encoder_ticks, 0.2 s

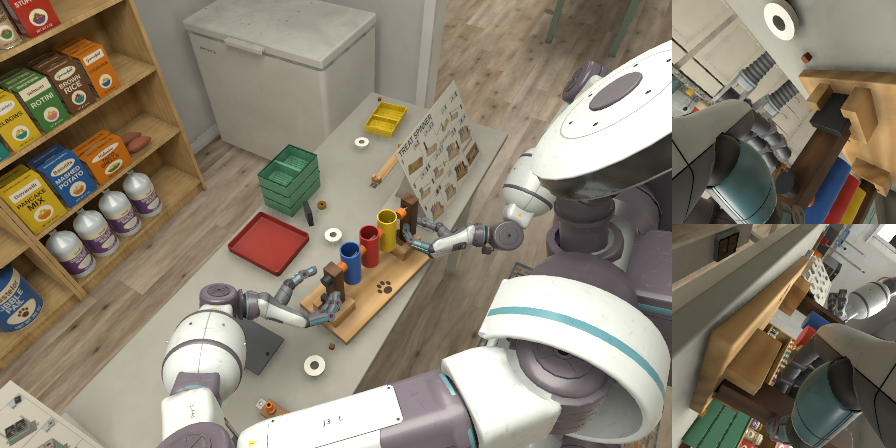R joints 70 76 -121 134 -83 -63 37, 442 -253 908, 98 -19 -2, 19 98 -3, 24, tips 22 33 153, 33 77 154, 10 78 154. L joints 102 50 -113 96 -22 79 -50, 530 85 983, -21 -98 0, 85 -18 49, 60, tips 21 -18 153, 34 -99 154, 9 -99 154. Torso joints 508. Base. Camera 138 541 1907, 38 -53 -76, -84 -53 -6
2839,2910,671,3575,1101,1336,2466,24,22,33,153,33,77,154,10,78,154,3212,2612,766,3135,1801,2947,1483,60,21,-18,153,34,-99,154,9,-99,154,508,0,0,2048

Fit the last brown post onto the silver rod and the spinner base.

2838,2910,671,3576,1102,1335,2464,9,24,56,147,31,64,150,8,66,149,3211,2609,765,3141,1802,2938,1484,53,21,-21,153,34,-94,154,9,-94,154,508,0,0,2048
